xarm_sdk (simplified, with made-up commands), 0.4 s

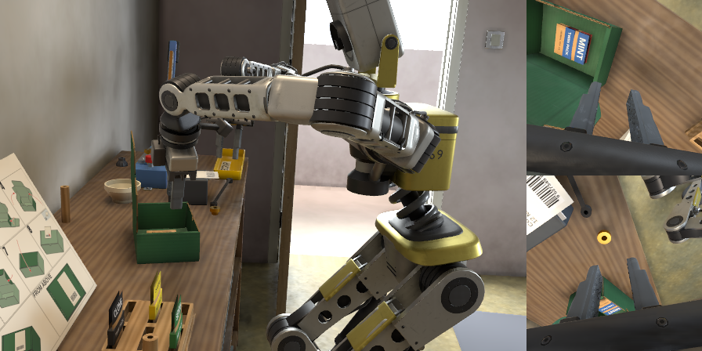R 323 -218 857, 9 24 -97, -94 35 0, 30. L 464 162 867, 4 -35 -94, -13 93 -35, 31. Base. Camera 503 1254 1203, -18 -95 -26, -98 17 5
right.set_servo_cartesian([323.0, -218.4, 857.2, 179.8, 15.0, -110.4])
right.set_gripper_position(230)
left.set_servo_cartesian([463.8, 162.0, 866.8, -159.6, -0.5, -172.0])
left.set_gripper_position(238)
base.move(0.0, 0.0, 0.0)

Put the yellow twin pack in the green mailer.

right.set_servo_cartesian([323.3, -218.4, 856.8, 179.8, 15.0, -110.4])
left.set_servo_cartesian([477.7, 257.8, 876.5, -167.6, -3.6, -141.8])
